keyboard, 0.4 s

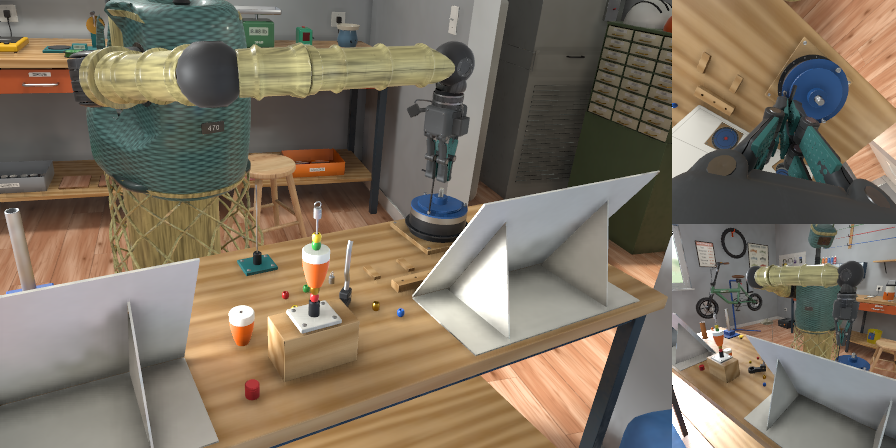R 244 431 1165, 1 100 0, 69 0 73, 3. Camera 613, 2 44 90, 100 -5 0

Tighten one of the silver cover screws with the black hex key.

> a8 f1 s3 e44 x3
